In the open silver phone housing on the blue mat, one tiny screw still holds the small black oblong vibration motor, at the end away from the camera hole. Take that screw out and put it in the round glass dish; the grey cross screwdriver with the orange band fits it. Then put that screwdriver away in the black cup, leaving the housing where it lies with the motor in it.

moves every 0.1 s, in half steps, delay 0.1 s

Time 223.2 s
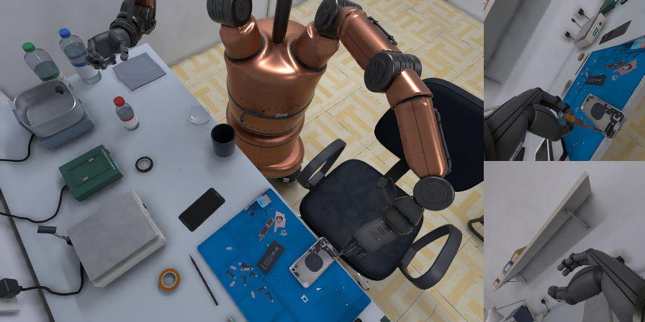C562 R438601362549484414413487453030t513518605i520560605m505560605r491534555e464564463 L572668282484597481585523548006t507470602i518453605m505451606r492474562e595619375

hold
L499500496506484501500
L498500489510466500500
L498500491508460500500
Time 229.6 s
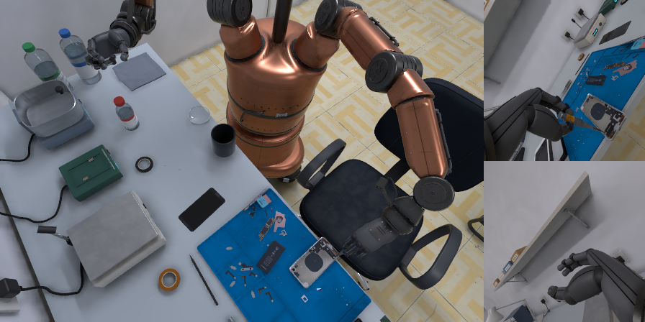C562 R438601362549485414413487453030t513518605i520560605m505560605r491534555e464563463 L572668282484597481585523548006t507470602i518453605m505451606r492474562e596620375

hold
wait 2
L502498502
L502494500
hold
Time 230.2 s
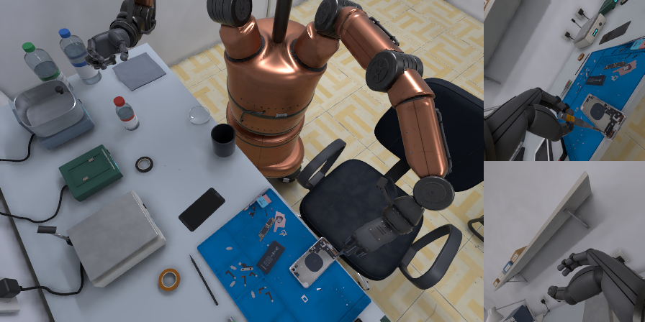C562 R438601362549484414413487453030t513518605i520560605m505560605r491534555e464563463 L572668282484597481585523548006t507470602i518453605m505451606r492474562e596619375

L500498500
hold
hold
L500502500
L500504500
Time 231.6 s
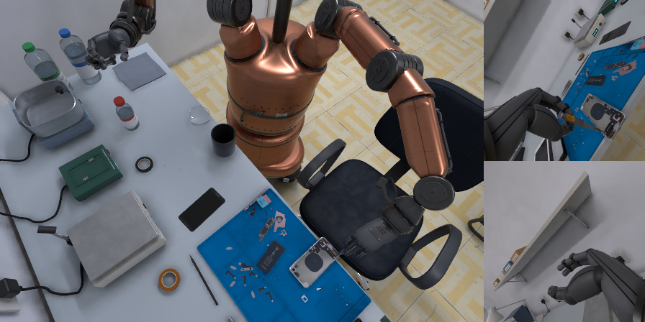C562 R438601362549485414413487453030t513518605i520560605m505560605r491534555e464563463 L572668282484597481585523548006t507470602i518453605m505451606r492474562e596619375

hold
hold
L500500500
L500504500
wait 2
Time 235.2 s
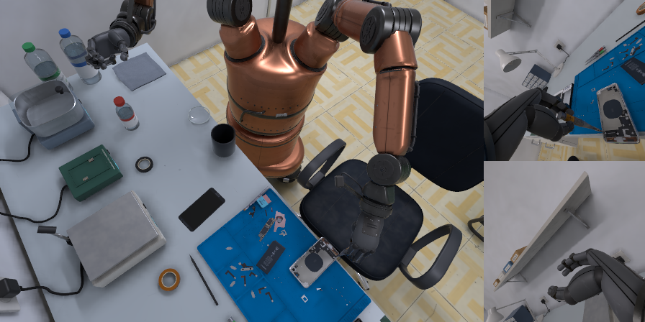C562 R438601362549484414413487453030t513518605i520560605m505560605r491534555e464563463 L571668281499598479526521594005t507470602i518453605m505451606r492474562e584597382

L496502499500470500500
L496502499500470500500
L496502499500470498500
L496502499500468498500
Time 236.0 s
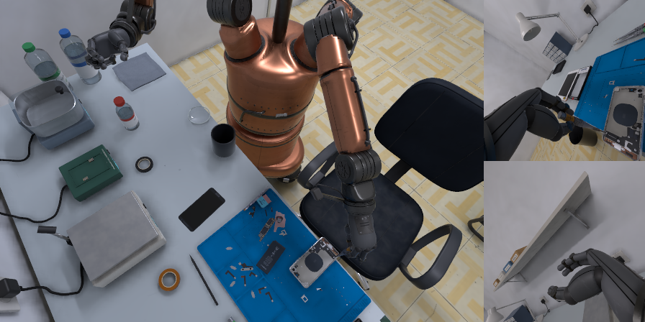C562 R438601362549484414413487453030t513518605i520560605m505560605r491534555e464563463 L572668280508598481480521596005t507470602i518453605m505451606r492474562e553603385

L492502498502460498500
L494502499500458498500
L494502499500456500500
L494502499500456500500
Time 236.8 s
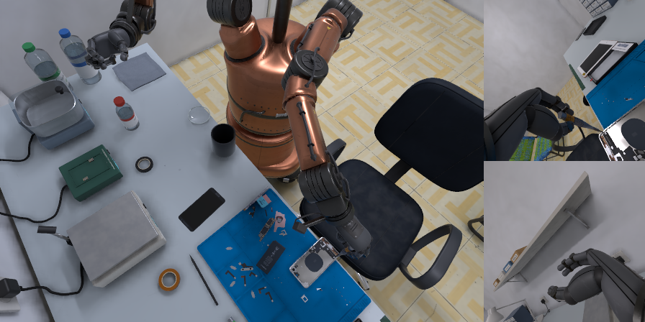C562 R438601362549484414413487453030t513518605i520560605m505560605r491534555e464563463 L571668280519598489425522563005t507470602i518453605m505451606r492474562e545629381

L500502510489472502500
L501502504496490501500
hold
hold
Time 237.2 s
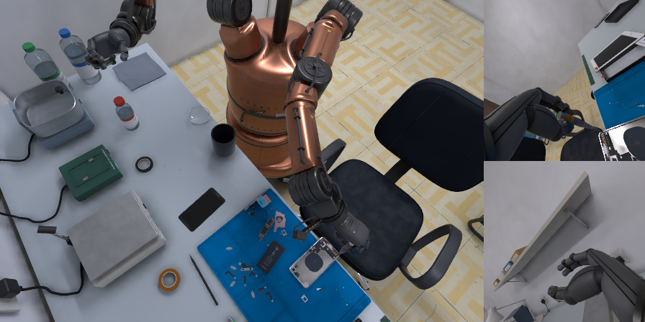C562 R438601362549484414413487453030t513518605i520560605m505560605r491534555e464563463 L571668282520597486415525547005t507470602i518453605m505451606r492474562e548632379

L498496500
L498492498502504500500
L500492492506528499500
L500496490511554498500e451472528
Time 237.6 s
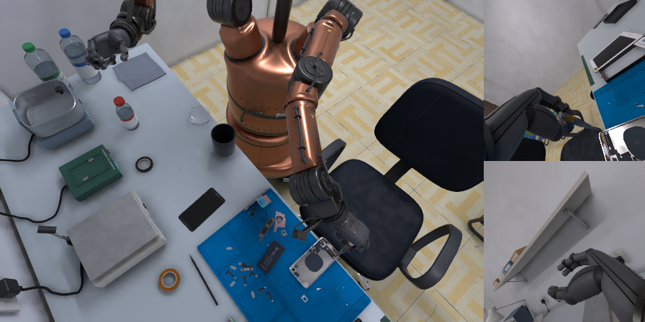C562 R438601362549484414413487453030t513518605i520560605m505560605r491534555e464563463 L571668282520597486416524548006t507470602i518453605m505451606r492474562e548631379

L500496492511566496500e456460531
L503496495507570497500
L504498499502572500500
L503500503500570500500
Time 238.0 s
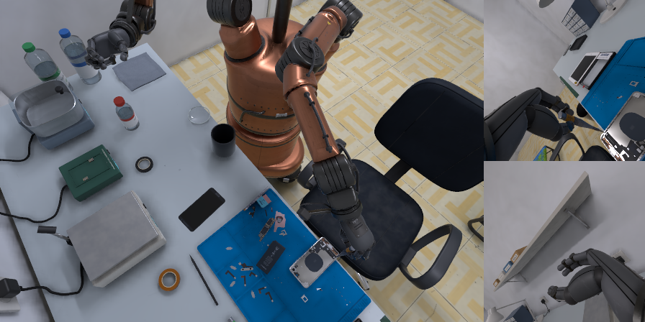C562 R437601362549484414413487453030t513518605i520560605m505560605r491534555e464563463 L571667280515598486446520582006t507470602i518453605m505451606r492474562e540622384

L503500503498566498500
L504500501500564498500
L502498500500564500500
L502496500500568500500
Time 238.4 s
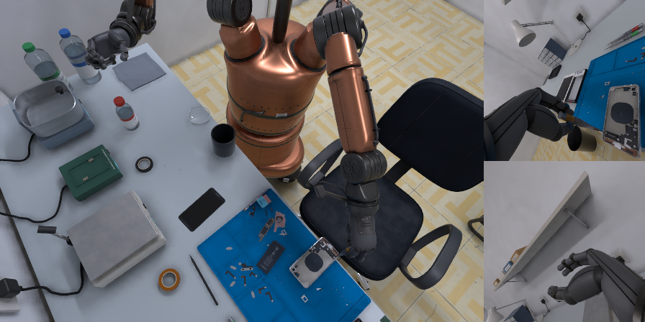C562 R438601362549484414413487453030t513518605i520560605m505560605r491534555e464563462 L571668280505598481498519598006t507470602i518453605m505451606r492474562e557600385

L504494501500572500500e633500485
L506494499500580502500
L504496499498588502500
L510500502496582501500
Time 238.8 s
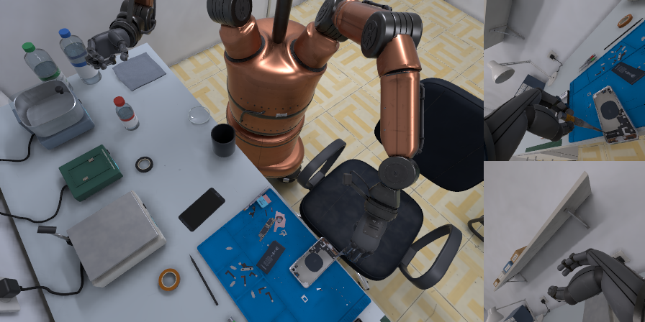C562 R437601362549484414413487453030t513518605i520560605m505560605r491534555e464564463 L571667280494598480550520584006t507470602i518453605m505451606r492474562e585599381

L508504508494572501500
L506506510492560498500
L505506507496536499500
L503506505
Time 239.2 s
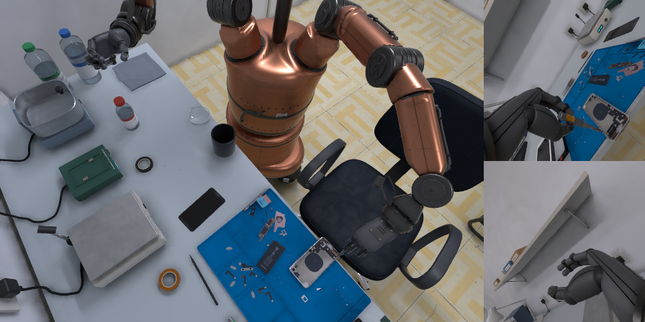C562 R438601362549485414413487453030t513518605i520560605m505560605r491534555e464564463 L572667281485597480584523549006t507470602i518453605m505451606r492474562e594616375

hold
L500502502
L500504500
L500506500
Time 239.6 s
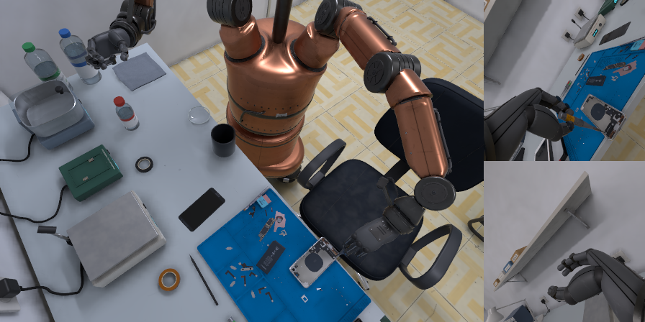C562 R438601362549484414413487453030t513518605i520560605m505560605r491534555e464564463 L572668282484597481585523547006t507470602i518453605m505451606r492474562e595620374

hold
hold
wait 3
L500498500
L500494500
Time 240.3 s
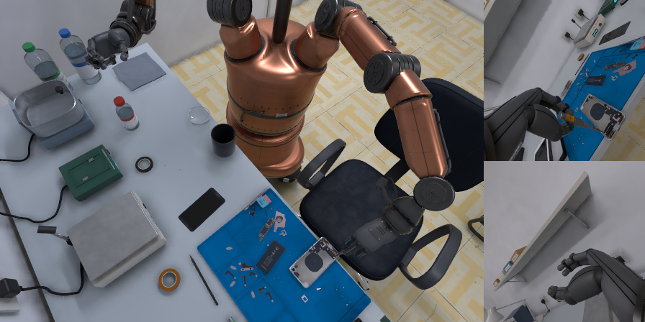C562 R438601362549484414413487453030t513518605i520560605m505560605r491534555e464564463 L572668282484597481585523548006t507470602i518453605m505451606r492474562e595620374

hold
L500498500
hold
hold
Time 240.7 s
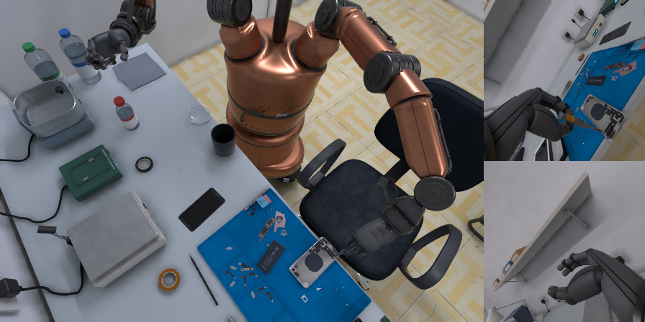C562 R438601362549484414413487453030t513518605i520560605m505560605r491534555e464564463 L572668282484597481585523548006t507470602i518453605m505451606r492474562e594620374

L500502500
L500504500
hold
hold
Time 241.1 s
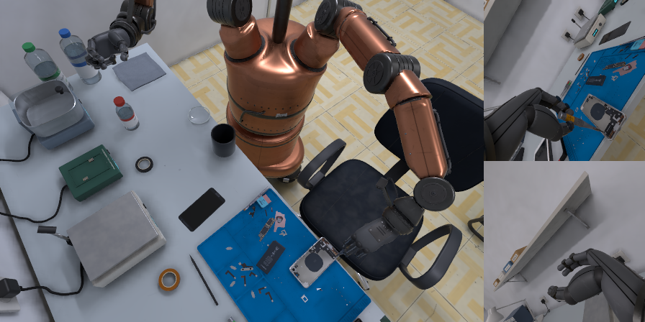C562 R438601362549484414413487453030t513518605i520560605m505560605r491534555e464564463 L572668282484597481585523548006t507470602i518453605m505451606r492474562e595620374

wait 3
L500498500
L500494500
hold
L500498500
hold
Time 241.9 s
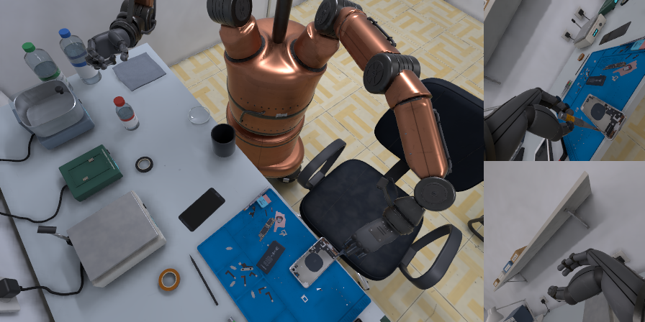C562 R438601362549484414413487453030t513518605i520560605m505560605r491534555e464564463 L572668282484597481585523548006t507470602i518453605m505451606r492474562e594620374

hold
L500500500
L500504500
hold
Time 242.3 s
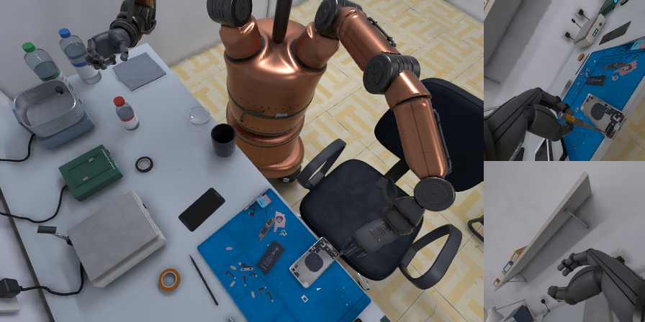C562 R438601362549484414413487453030t513518605i520560605m505560605r491534555e464564463 L572668282484597481585523548006t507470602i518453605m505451606r492474562e594620374

hold
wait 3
L499502496504482501500
L498500491510466500500
L497500493508460500500
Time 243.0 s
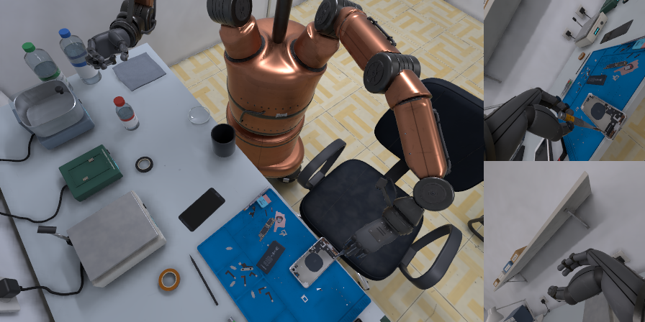C562 R438601362549485414413487453030t513518605i520560605m505560605r491534555e464564463 L572668281485597481582523552005t507470602i518453605m505451606r492474562e594618375

L498502498502462500500e482440518
L500502502500464500500
L500500500500464498500
L498500500500466500500
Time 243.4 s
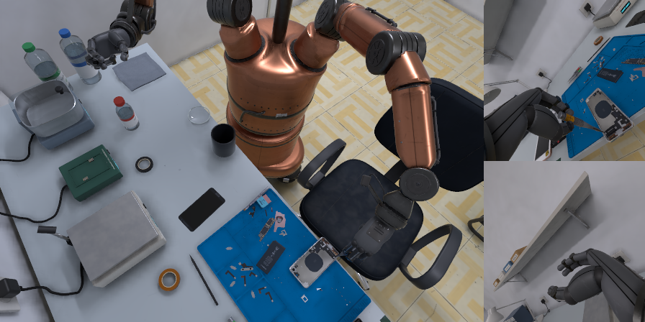C562 R438601362549484414413487453030t513518605i520560605m505560605r491534555e464564463 L572668280490598481564521574005t507470602i518453605m505451606r492474562e591607378

L498500500500468500500
L500500500500470500500
L498500502500470500500
L498502500500470500500
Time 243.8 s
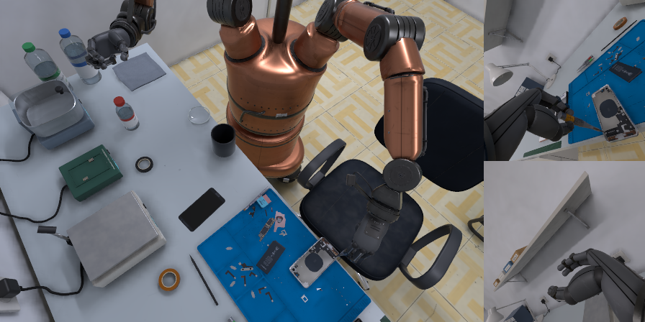C562 R438601362549484414413487453030t513518605i520560605m505560605r491534555e464564463 L572668280494598480544521587005t507470602i518453605m505451606r492474562e587600381

L498502500500470500500
L498502500500470500500
L498502502500472498500
L498502502500472498500
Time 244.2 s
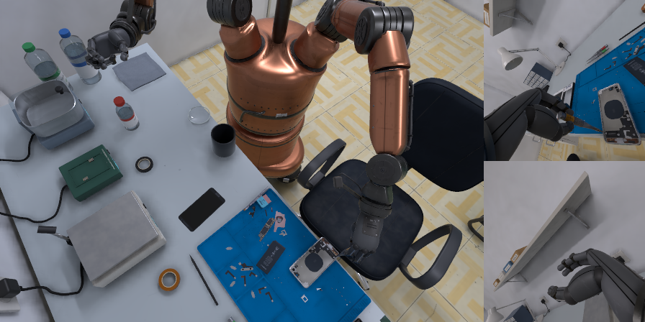C562 R438601362549484414413487453030t513518605i520560605m505560605r491534555e464564463 L572668280499598479523521595005t507470602i518453605m505451606r492474562e579597383

L498502500500470500500
L498502500502468500500
L496502499502468500500
L496502499500468500500
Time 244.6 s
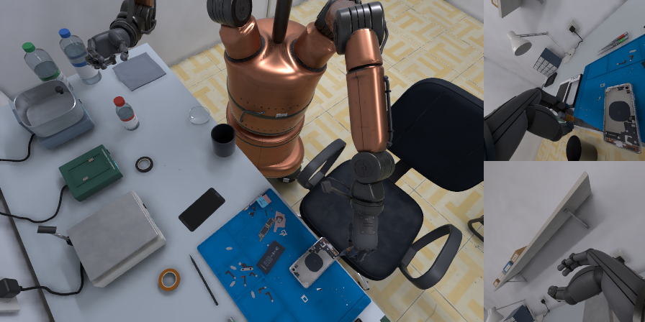C562 R438601362549484414413487453030t513518605i520560605m505560605r491534555e464564463 L572668280504598480502520598005t507470602i518453605m505451606r492474562e565598384

L496502499500466498500
L496502499500464498500
L496502499500462500500
L496502499500460500500
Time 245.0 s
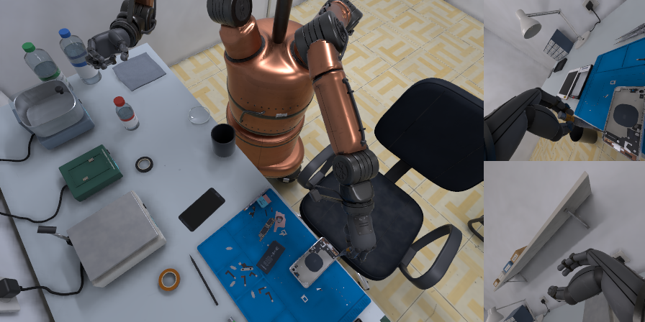C562 R438601362549484414413487453030t513518605i520560605m505560605r491534555e464564463 L572668280509598481480520596005t507470602i518453605m505451606r492474562e547607386

L496500499500458500500
L496500499500456500500
L498502500500454500500
L498502500500452500500
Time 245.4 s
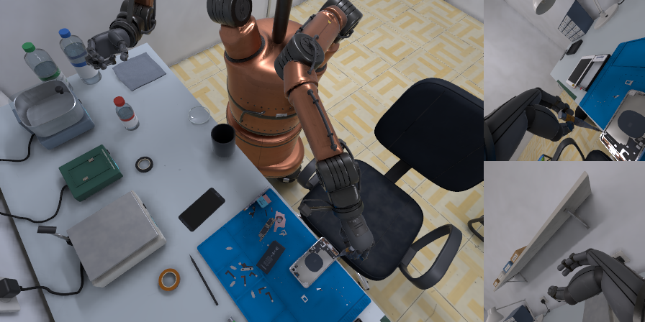C562 R437601362549484414413487453030t513518605i520560605m505560605r491534555e464564463 L571668280514598485449520583006t507470602i518453605m505451606r492474562e540622385

L500500502498452500500
L502500509491450502500
L503500515487454503500
L501500513489472502500
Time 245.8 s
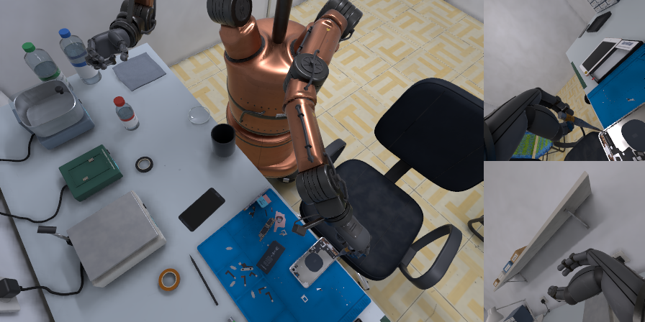C562 R438601362549485414413487453030t513518605i520560605m505560605r491534555e464564463 L571668281519598488422522559006t507470602i518453605m505451606r492474562e546631380

L501500504496490501500
hold
hold
L500494500
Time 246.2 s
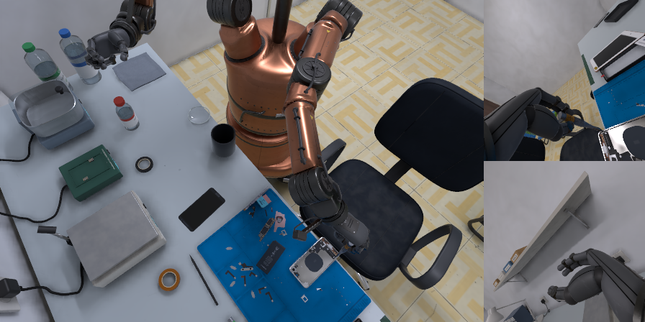C562 R438601362549484414413487453030t513518605i520560605m505560605r491534555e464564463 L571668282520597486415524548006t507470602i518453605m505451606r492474562e548633379

L498490500502504500500
L499492494506528499500
L498496489511552498500
L500496490511564496500
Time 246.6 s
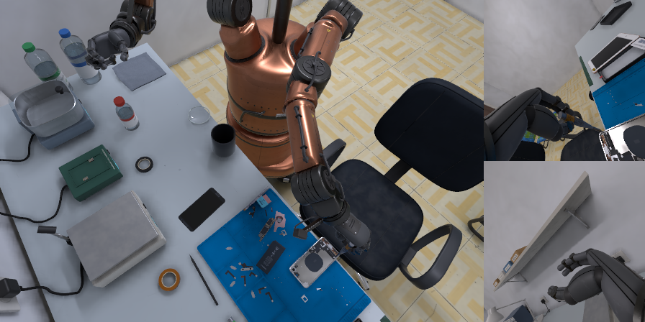C562 R438601362549485414413487453030t513518605i520560605m505560605r491534555e464564463 L571667281518597487420523555006t507470602i518453605m505451606r492474562e546631380

L503496495505572497500
L504500499500576498500
L503500505500572498500
L503500503500566498500
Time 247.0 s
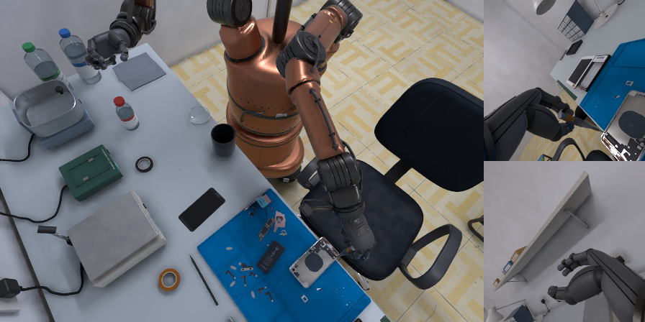C562 R438601362549484414413487453030t513518605i520560605m505560605r491534555e464564463 L571667280512598484458520589006t507470602i518453605m505451606r492474562e542616385

L503502503500564500500
L502500502500564500500
L502494500500564500500
L502494498500564500500
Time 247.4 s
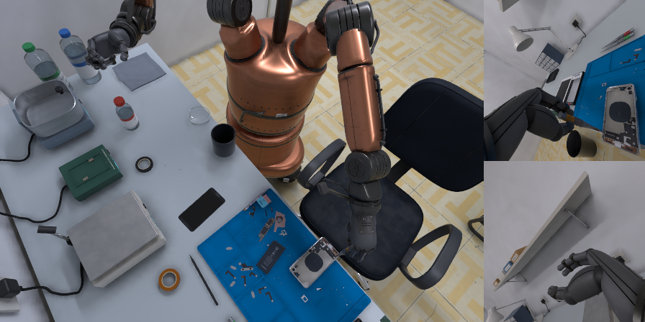C562 R438601362549484414413487453030t513518605i520560605m505560605r491534555e464564463 L571668281504598480504520598006t507470602i518453605m505451606r492474562e566597384

L505496497500574502500
L506498499500586502500
L510498502496582501500
L508502508494574501500
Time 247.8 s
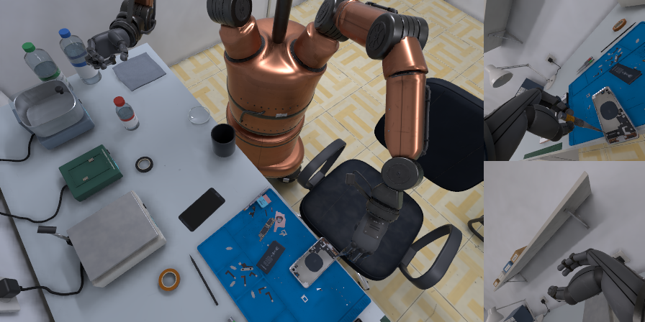C562 R438601362549484414413487453030t513518605i520560605m505560605r491534555e464564463 L571667280493598480555520581006t507470602i518453605m505451606r492474562e591602380

L506504510494564501500
L505504507496540499500
hold
L500500502500502500500
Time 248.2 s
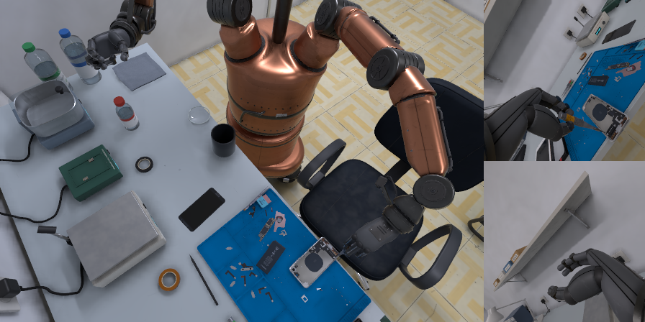C562 R438601362549485414413487453030t513518605i520560605m505560605r491534555e464564463 L572667282484597481584523549006t507470602i518453605m505451606r492474562e596619375

L502500502
hold
hold
hold
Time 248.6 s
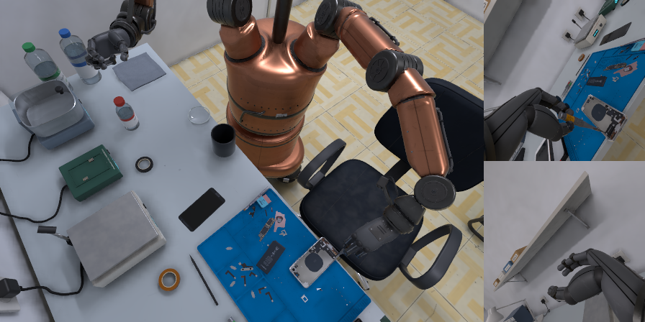C562 R438601362549484414413487453030t513518605i520560605m505560605r491534555e464564463 L572667282484597481585523548006t507470602i518453605m505451606r492474562e596619375

L500502500498502498500
L502504498
L502504498
hold
L500502500
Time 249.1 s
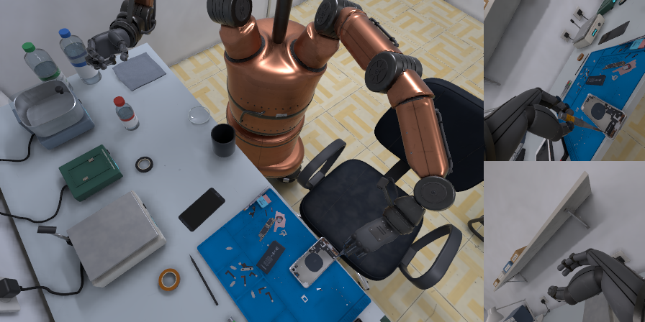C562 R438601362549484414413487453030t513518605i520560605m505560605r491534555e464564463 L572668282485597481585523547006t507470602i518453605m505451606r492474562e596620375

L500504502
L500504502
hold
hold
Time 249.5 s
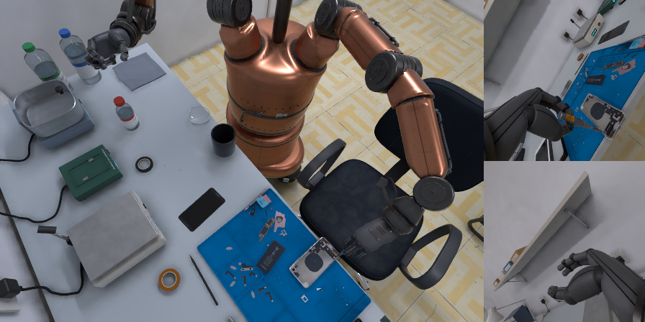C562 R438601362549484414413487453030t513518605i520560605m505560605r491534555e464564463 L572668282485597481585523547006t507470602i518453605m505451606r492474562e596620375

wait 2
L500498500
L498494502
L498494502
hold
L500498500
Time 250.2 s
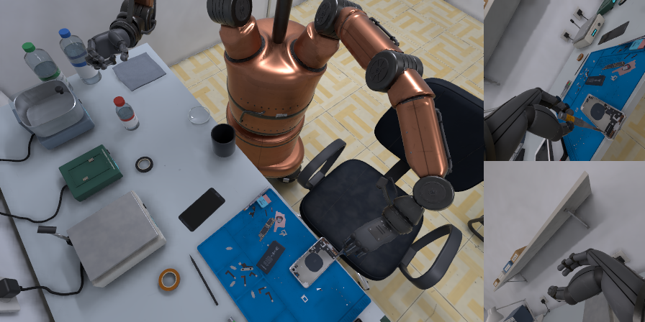C562 R438601362549484414413487453030t513518605i520560605m505560605r491534555e464564463 L572668282485597481585523547006t507470602i518453605m505451606r492474562e596619375

L500500500
hold
L500500500
L500502500
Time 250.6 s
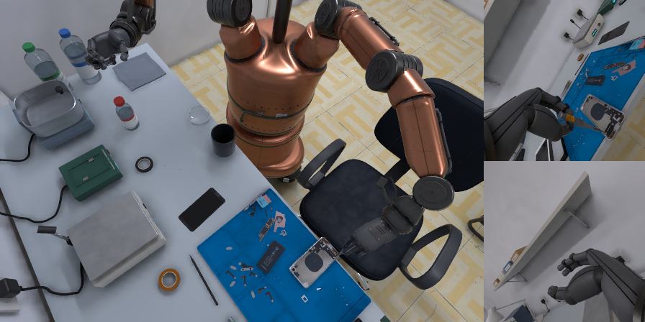C562 R438601362549484414413487453030t513518605i520560605m505560605r491534555e464564463 L572668282485597481585523547006t507470602i518453605m505451606r492474562e596619375

L500504500
hold
hold
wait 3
L501502496504484499500
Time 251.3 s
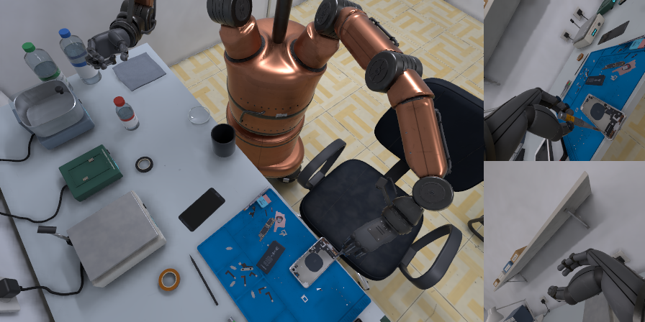C562 R438601362549484414413487453030t513518605i520560605m505560605r491534555e464564463 L572668282485597481585523547006t507470602i518453605m505451606r492474562e596620375

L500502490510466500500
L498502491508460500500
L498502498504462501500e486442517
L500502502502464500500
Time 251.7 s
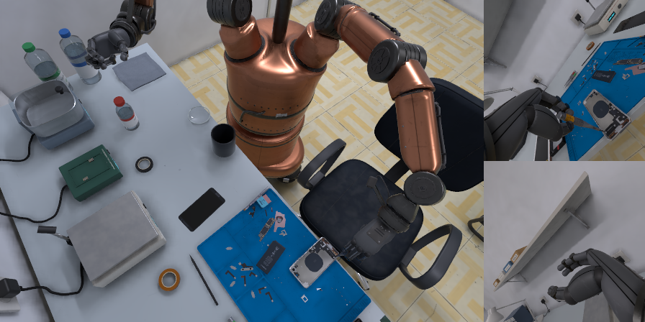C562 R438601362549484414413487453030t513518605i520560605m505560605r491534555e464564463 L572668280489598482572520566005t507470602i518453605m505451606r492474562e595613376

L500502500500466500500
L498502500500466500500
L498502500500468500500
L498502502500470498500
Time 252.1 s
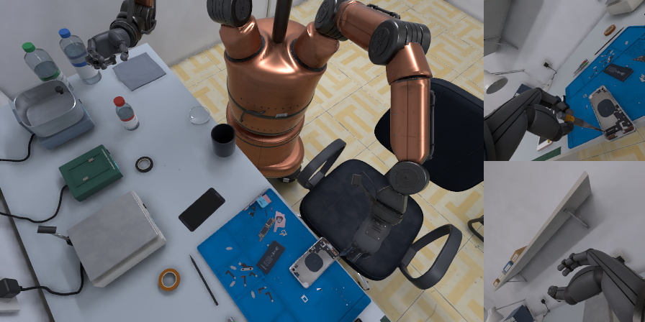C562 R438601362549484414413487453030t513518605i520560605m505560605r491534555e464564462 L572668280493598481553520582005t507470602i518453605m505451606r492474562e591603380

L498502502500470498500
L498502500500470500500
L498502500500470500500
L498502500500470500500
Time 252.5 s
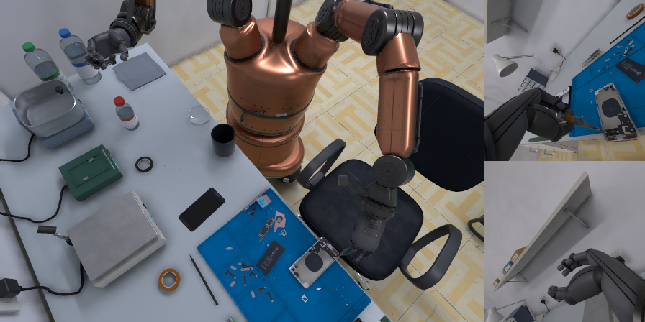C562 R438601362549484414413487453030t513518605i520560605m505560605r491534555e464564463 L572668281498598480533520592005t507470602i518453605m505451606r492474562e585598382

L496502501500470500500
L496502501500470498500
L498504502500470498500
L496504499500470500500
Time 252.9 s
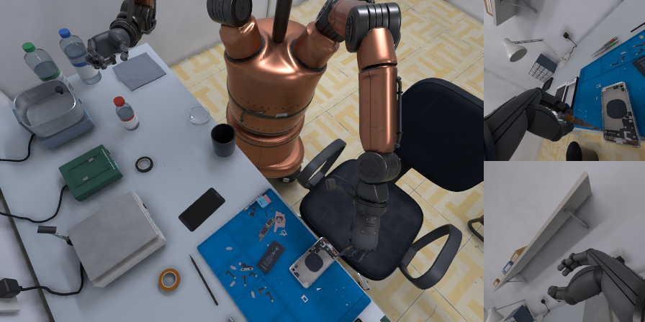C562 R438601362549484414413487453030t513518605i520560605m505560605r491534555e464563463 L572668281503598480512520597005t507470602i518453605m505451606r492474562e574596383

L498504500500468500500
L496502499500466500500
L494502499502466500500
L494502499502464498500
